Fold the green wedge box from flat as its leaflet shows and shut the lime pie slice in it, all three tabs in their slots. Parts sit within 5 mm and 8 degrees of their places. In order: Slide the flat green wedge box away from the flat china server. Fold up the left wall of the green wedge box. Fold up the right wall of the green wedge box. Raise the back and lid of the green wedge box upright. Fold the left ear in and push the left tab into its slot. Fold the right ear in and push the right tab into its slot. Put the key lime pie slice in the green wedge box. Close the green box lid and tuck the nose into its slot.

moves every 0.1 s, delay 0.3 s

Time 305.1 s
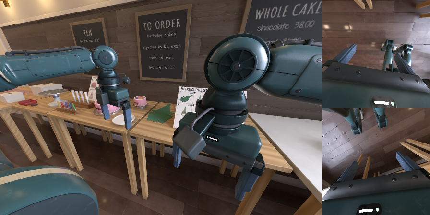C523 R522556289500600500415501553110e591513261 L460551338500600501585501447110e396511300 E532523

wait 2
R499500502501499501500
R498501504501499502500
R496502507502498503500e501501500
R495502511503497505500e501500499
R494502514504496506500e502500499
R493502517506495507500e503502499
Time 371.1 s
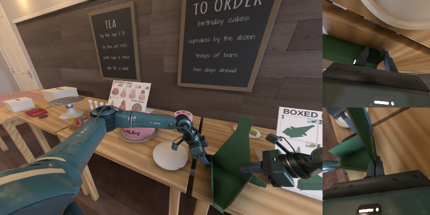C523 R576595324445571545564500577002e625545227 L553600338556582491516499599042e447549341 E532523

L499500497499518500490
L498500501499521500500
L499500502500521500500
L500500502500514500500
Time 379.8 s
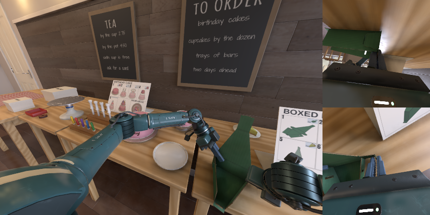C523 R589601311538582543574500433010e621537237 L566594336555571456563500578002e464556340 E532523

R501500495500484500500e508496481
R503500490500466500494e518497455
R505499489501458500500e518496445
R507501491500459500500e512496451
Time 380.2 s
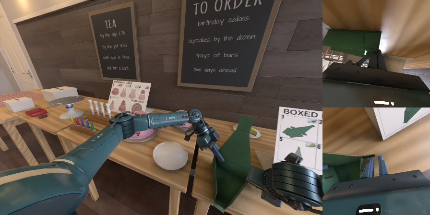C523 R589601311537582544576500435014e621537237 L566594336555571456563500578002e464556340 E532523

R508500494500460499494e507495459
R508500497500464499500e503493472
R507499501500468500500e501495485
R507499503500470500500e501500492
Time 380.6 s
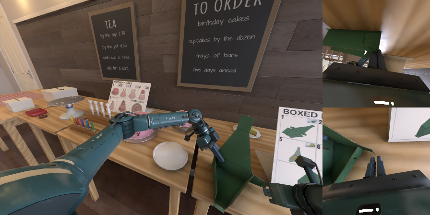C523 R591602307507582556599500487001e627535218 L566594336555571456563500578002e464556340 E532523

R507500503501470499500e502511496
R503501504501468499500e503524501
R499501504500466499500e502530509
R496500503500475500500e501521508
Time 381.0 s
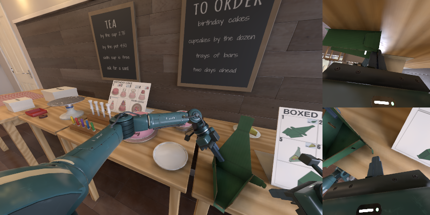C523 R594601307481582554595501532000e628534210 L566594336555571456563500578002e464556340 E532523

R494500502500491500500
R492500502500503500500
R492500503500508500500
R493500503500509500500
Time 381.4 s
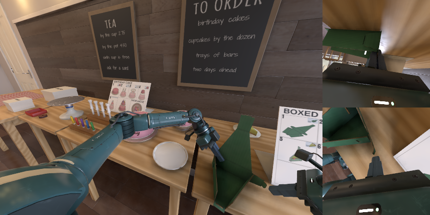C523 R593601308462582543575500566000e629543211 L566594336555571456563500578002e464556340 E532523

R494499504500509500500
R496500506500508500500
R498500508501506500500
R500500512501504500500
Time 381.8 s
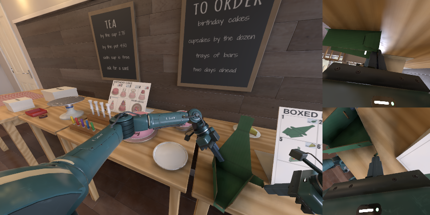C523 R591601310467582547582500557000e629542212 L566594336555571456563500578002e464556340 E532523

R501500514
R499500513
R496500509
R495500505
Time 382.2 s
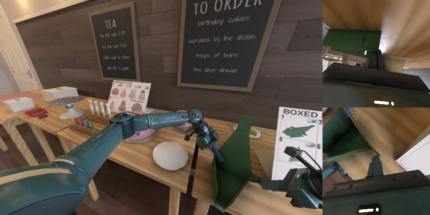C523 R590601313471582550587500550000e628541215 L566594336555571456563500578002e464556340 E532523

R497500501
R500500495
R502500487
R506500483500497500500
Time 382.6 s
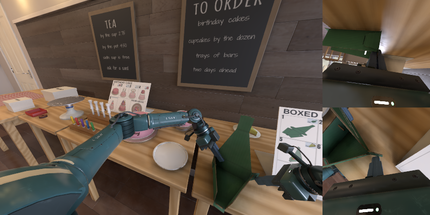C523 R589601317471582550587500550000e628541219 L566594336555571456563500578002e464556340 E532523

R510500483500493500510
R511500488500490500500
R511501494499489500529
R508501500499490500500
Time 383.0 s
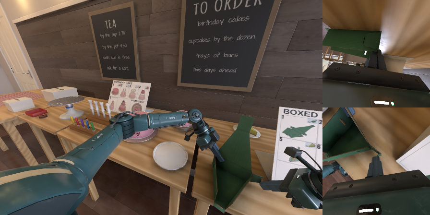C523 R590601312470582549585500553000e628541215 L566594336555571456563500578002e464556340 E532523

R503501505500492500523
R498500507500494500500
R494500508500496500500
R495500505500498500500
